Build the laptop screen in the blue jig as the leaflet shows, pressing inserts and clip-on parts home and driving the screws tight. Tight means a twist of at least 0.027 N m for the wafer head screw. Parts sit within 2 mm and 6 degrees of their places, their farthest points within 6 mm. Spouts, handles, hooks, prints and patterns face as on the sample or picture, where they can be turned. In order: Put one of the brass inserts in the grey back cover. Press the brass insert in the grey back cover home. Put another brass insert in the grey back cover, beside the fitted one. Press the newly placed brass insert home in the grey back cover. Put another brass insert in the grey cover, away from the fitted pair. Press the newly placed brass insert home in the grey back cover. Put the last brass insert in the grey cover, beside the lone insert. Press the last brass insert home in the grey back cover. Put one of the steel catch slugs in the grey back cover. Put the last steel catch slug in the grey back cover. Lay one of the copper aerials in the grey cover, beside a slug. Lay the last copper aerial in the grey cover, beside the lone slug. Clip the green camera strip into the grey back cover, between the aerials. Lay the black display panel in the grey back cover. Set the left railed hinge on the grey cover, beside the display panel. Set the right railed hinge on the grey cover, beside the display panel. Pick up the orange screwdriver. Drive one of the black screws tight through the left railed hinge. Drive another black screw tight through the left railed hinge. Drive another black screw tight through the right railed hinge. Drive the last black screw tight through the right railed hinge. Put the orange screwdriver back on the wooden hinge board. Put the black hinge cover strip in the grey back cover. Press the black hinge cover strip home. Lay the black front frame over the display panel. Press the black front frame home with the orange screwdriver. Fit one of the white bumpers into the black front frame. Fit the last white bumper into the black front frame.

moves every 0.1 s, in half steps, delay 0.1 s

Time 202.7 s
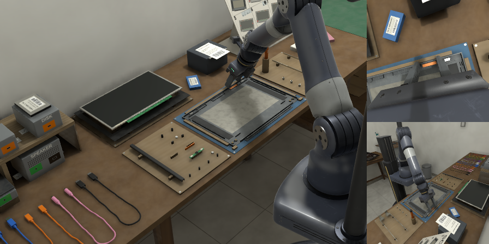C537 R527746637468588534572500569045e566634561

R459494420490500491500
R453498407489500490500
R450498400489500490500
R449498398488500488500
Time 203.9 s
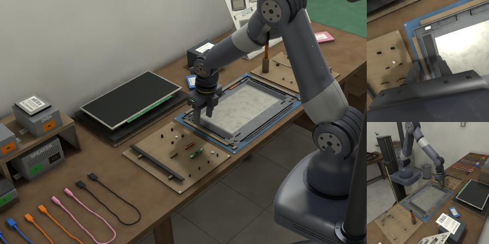C537 R496744577490599511573500569047e549626535

R457500412487500490500
R464502426489500490500
R476506449493500494500
R487510475
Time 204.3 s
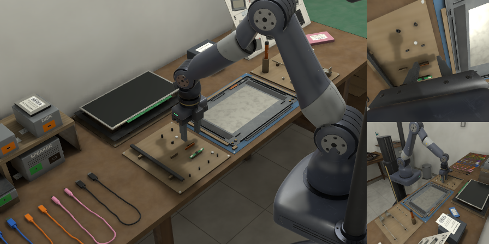C537 R487744558498600503573499568047e543627529

R496508491
hold
hold
hold
hold
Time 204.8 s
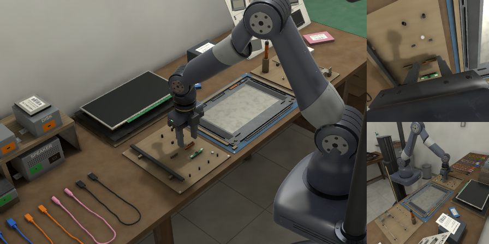C537 R485746555499600502573500568047e541628528

hold
R503498501
R503498503
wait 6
R502508499
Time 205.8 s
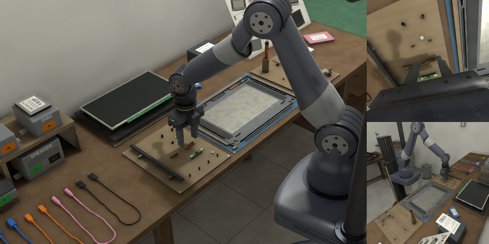C537 R485746555499600502573500568047e541628528

R502518499
R502520499
R502516499500502500500
R502508499
